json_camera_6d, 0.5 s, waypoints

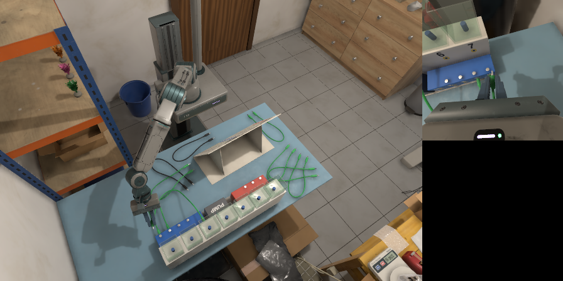R -251 347 1109, 18 90 39, -94 27 -19, 11. Base. Camera 1266, 2 -53 -84
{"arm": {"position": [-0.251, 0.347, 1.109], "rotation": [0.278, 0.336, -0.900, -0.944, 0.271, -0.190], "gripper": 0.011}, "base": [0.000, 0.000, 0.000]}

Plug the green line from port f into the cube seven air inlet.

{"arm": {"position": [-0.195, 0.389, 1.107], "rotation": [0.443, 0.322, -0.837, -0.857, 0.428, -0.289], "gripper": 0.000}, "base": [0.000, 0.000, 0.000]}
